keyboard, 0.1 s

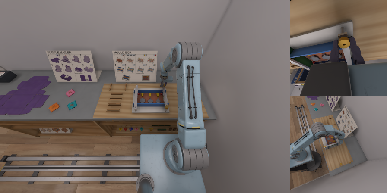R 156 649 607, 0 100 0, 100 0 -4, 25. Base. Head 0 54. Camera 741, 0 81 59, 100 0 0

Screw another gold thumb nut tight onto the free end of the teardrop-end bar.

> d1 w2 e12 x10
